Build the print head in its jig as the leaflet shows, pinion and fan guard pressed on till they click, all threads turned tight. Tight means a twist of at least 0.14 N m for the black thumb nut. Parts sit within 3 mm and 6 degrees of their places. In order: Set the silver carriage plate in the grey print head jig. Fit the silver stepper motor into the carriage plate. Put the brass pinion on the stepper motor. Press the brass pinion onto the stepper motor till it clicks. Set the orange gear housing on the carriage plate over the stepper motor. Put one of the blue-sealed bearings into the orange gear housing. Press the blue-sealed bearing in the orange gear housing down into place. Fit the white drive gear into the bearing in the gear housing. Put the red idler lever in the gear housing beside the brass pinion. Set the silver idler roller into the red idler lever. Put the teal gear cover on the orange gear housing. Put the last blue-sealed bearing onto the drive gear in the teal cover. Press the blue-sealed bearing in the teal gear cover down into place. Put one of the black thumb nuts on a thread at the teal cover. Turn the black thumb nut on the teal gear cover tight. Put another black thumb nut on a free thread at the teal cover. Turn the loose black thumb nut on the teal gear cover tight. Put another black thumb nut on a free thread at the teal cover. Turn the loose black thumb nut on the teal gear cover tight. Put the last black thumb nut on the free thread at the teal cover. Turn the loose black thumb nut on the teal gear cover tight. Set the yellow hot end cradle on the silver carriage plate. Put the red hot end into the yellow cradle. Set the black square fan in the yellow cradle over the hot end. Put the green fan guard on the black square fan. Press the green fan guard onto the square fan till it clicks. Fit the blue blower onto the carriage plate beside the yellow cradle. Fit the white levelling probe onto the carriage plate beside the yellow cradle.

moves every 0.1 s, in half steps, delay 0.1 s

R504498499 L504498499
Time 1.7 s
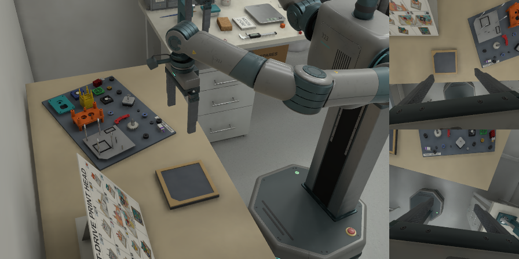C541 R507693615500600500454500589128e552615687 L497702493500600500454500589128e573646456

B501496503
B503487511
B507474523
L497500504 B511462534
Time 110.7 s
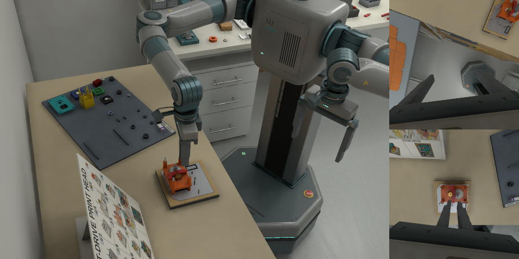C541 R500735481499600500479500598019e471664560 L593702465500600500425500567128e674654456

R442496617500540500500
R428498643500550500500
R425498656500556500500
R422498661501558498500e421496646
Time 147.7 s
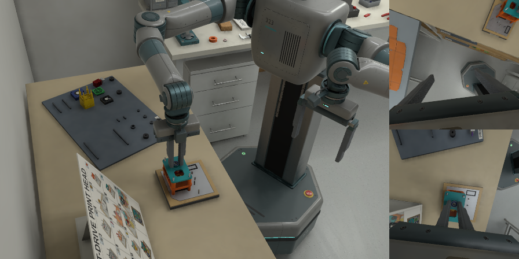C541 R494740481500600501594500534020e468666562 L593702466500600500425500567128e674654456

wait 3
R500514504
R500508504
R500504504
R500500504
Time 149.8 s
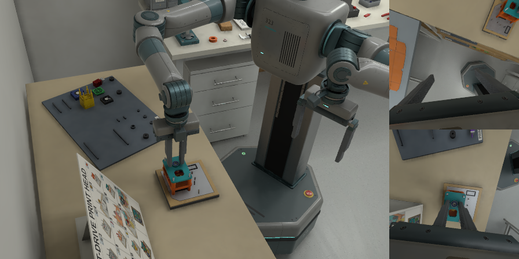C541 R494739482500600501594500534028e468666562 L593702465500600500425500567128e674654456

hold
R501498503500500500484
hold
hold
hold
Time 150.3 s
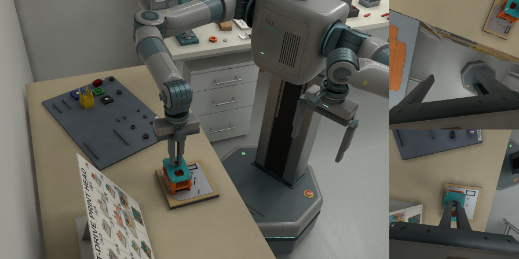C541 R494739482500600502594500534012e468666562 L593702465500600500425500567128e674654456

hold
R498500503
R500502504498500499500
R500508504
R500512504
R500516504
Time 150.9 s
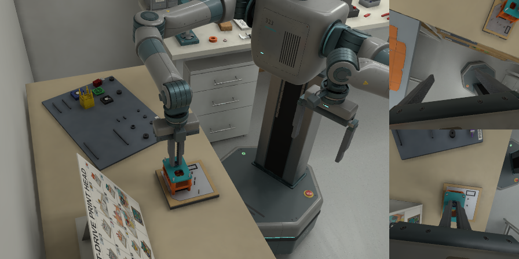C541 R494740482500600501594500534012e468666562 L593702465500600500425500567128e674654456

R500522504
R500528504500500500500
R500534504
R500534504
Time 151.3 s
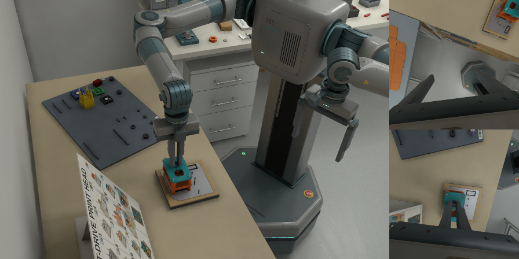C541 R494740482500600500594500534012e468667563 L593702466500600500425500567128e674654456

R500532504
hold
hold
hold
R500530504
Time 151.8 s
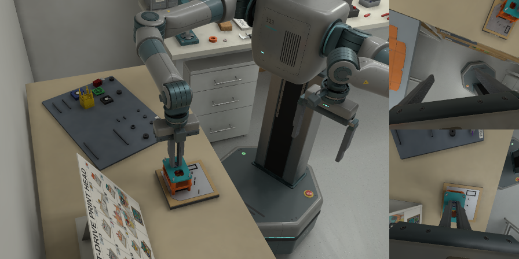C541 R494741482500600500594500534012e468667563 L593702466500600500425500567128e674654456

R500522504
R500512504
R500506504
R500500504
hold
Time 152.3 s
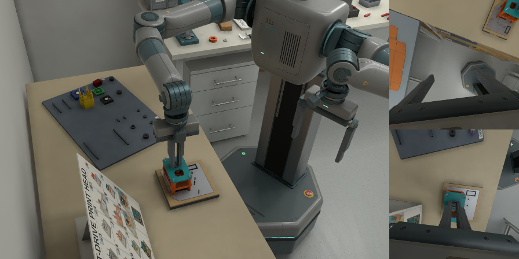C541 R494741482500600500594500534012e468667562 L593702465500600500425500567128e674654456

hold
R500498504500500500520
R500494504
R500488504502502501500
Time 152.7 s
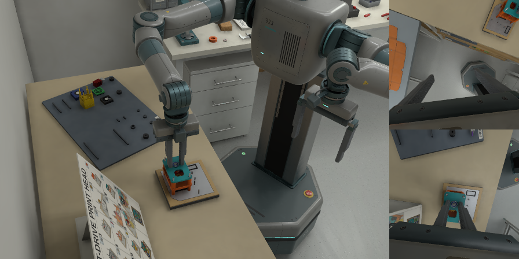C541 R494741482500600501594499534032e468667563 L593702465500600500425500567128e674654456

R501478503
R501470503
R499468506500498500500
R490474520500486500500
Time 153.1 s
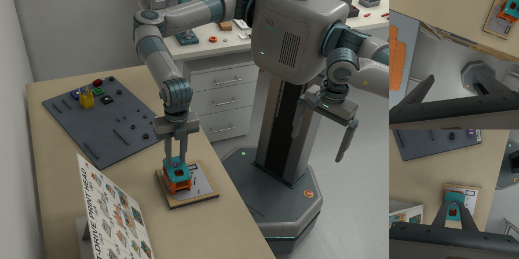C541 R494737482500600501594500533032e468665562 L593702465500600500425500567128e674654456

R479486541500470500500
R457494577500444500500
R438502612498418499500
R421514639498400499500e414510628
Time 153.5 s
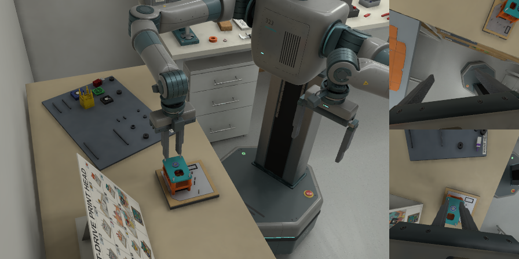C541 R489735489499600501586500552032e464663567 L593702465500600500425500567128e674654456

R415532652501390498500e417518641
R415552657503386499500e426526650
R419566650503388499500
R429566633501402498500
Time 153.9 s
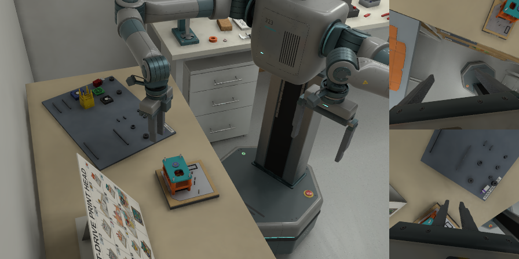C541 R475741514499600500538500593032e449665591 L593702466500600500425500567128e674654456

R442554608501420498500
R461534575500446500500
R478520543502470501500
R491508518502488501500
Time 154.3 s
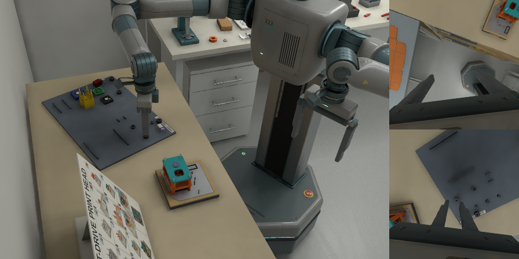C541 R466749531500600499494501600032e442671612 L593702466500600500425500567128e675655456

hold
hold
R502498501500500500500
hold
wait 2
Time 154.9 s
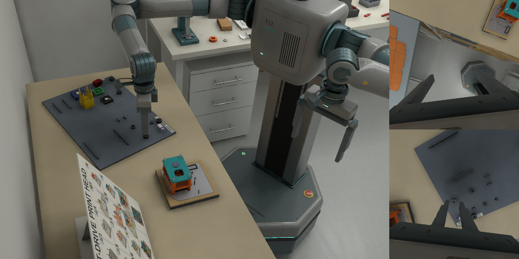C541 R465750533500600500491500600032e442672614 L593702465500600500425500567128e674655456

hold
R502498501
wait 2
R502506501
R501514503
R501528503
R501536503
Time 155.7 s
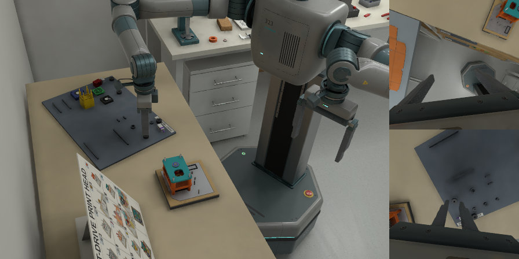C541 R465751532500600500491500600032e442672613 L593702465500600500425500567128e674654456

R501538503
R501532503
R501520503
R501510503
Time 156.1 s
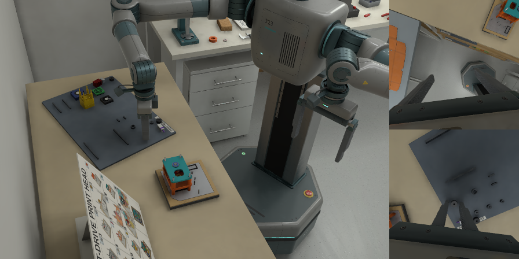C541 R465757532500600500491500600032e442676613 L593702465500600500425500567128e674655456

hold
hold
hold
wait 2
R502498501500500500468
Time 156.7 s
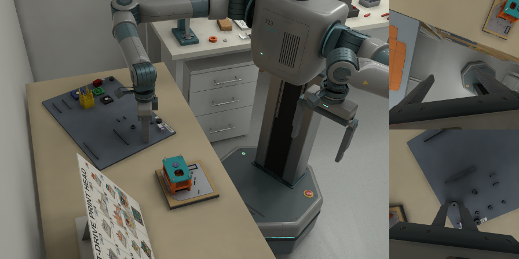C541 R465759533500600500491500600032e442677613 L593702465500600500425500567128e674655456

hold
hold
hold
R502492501500498500500
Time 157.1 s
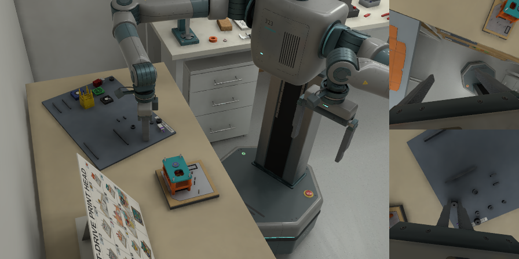C541 R465759532500600500491500600019e442677613 L593702465500600500425500567128e674655456

R504482498500494500500
R516456477500480500500
R539424449500456500500e514458443
R564396412500428500500e527442404
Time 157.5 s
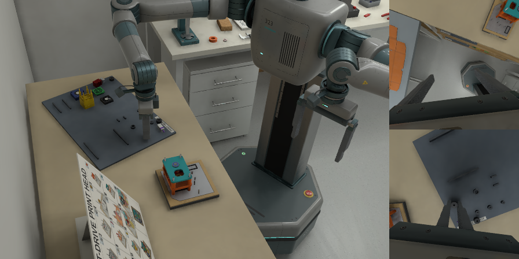C541 R466755531500600500484500599019e442675612 L592702466500600500425500567128e674655456

R583386385499402502500e542436375
R597398367500388500500
R603422361499382502500
R599450366500386500500
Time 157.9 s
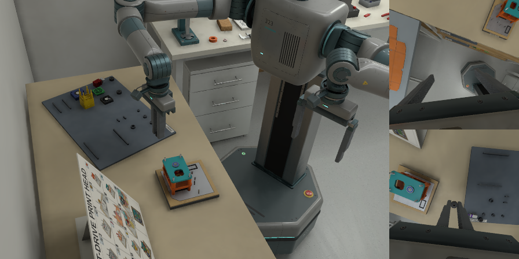C541 R480737511500600500434500575019e448665594 L593702465500600500425500567128e674655456

R591476380497396501500
R571492405498416499500
R548498438497442501500
R526498466497468501500
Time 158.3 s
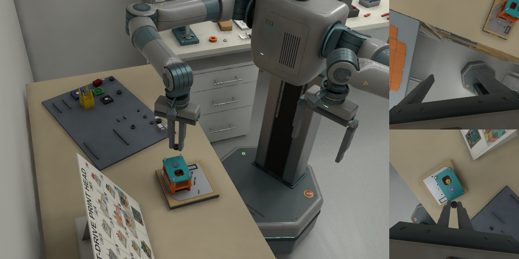C541 R495733491500600500404500527019e461663571 L593702465500600500425500567128e674655456

R510498487497486501500
hold
hold
hold
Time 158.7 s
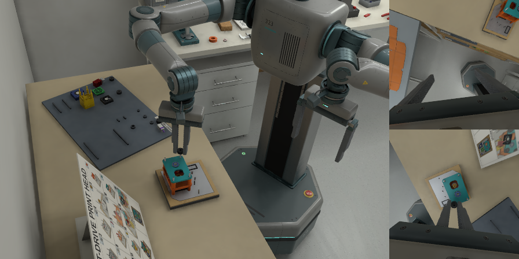C541 R497733488500600499401500517019e464664567 L593702465500600500425500567128e674654456

hold
hold
R498498503
R497498505
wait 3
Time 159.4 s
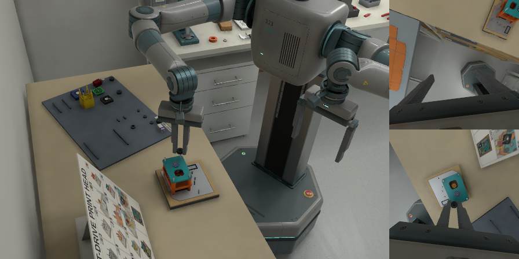C541 R497733488500600499402500517019e464664567 L593702465500600500425500567128e674655456

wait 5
R501500506
R502504508
R502508515
R503514518
R502516515
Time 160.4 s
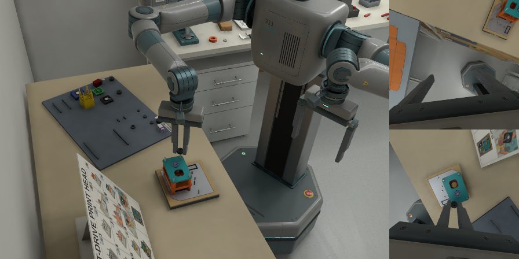C541 R497734489500600499402500517019e463664568 L593702465500600500425500567128e674655456

R501516510
R501512506
R500508504
R501504503
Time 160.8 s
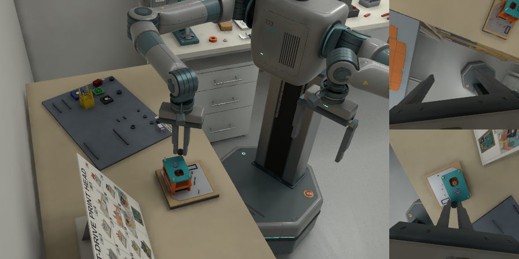C541 R497737491500600499402500517019e462666569 L593702465500600500425500567128e674655456

hold
hold
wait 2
R501500503
R500504504
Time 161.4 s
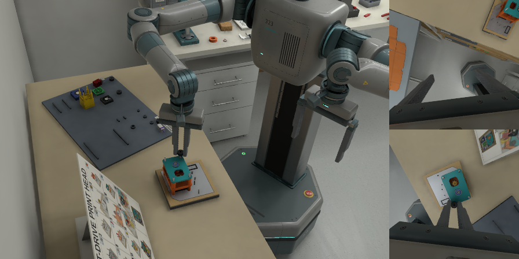C541 R497737491500600499402500517019e462666569 L593702465500600500425500567128e674655456

R500506504
R498508503
R499508502
R499508502
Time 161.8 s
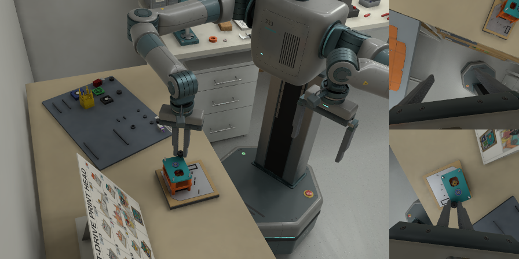C541 R497739491500600499401500517019e462667569 L593702465500600500425500567128e674655456

hold
hold
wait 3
R501502503500544500500
R501502503500592500500e504496493
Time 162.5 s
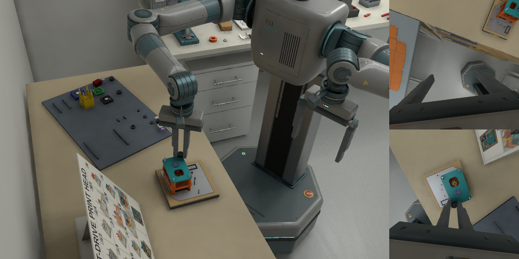C541 R497739491500600499402500517019e462668569 L593702465500600500425500567128e674655456

R501502503500628500500 Le497498498
R500502504500640500500
R498502503500642500500e504494498
R498502503500642500500
